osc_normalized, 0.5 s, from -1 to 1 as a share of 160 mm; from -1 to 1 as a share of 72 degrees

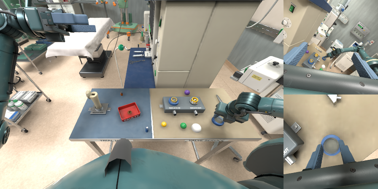R 352 -469 41, 26 -22 -94, -61 -79 2, 39. L 501 89 448, 6 -100 -7, -92 -9 39, 110. Base. Head -9 46. Camera 109 -12 537, 69 -10 -72, -15 -99 0

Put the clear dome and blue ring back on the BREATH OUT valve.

[0.191, 0.163, 0.479, -0.020, -0.045, 0.070, 0.36, 0.000, 0.000, 0.000, 0.000, 0.000, 0.000, -1.00, 0.000, 0.000, 0.000, 0.000, 0.000]
